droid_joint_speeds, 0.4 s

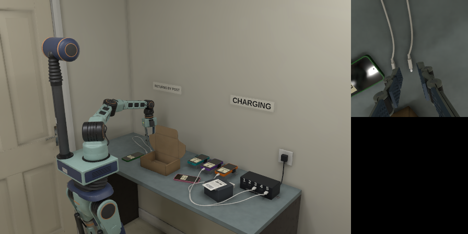R joints -47 83 -71 52 68 82 104, 637 233 81, -4 -8 -100, 96 -27 -1, 30. Torso joints 452. Base. Camera -839 -1427 938, 69 66 -29, 69 -73 -1

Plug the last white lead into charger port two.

[0.04, 0.09, 0.05, -0.05, 0.03, -0.07, 0.19, 0.81, 0.000, 0.000, 0.000, 0.000]
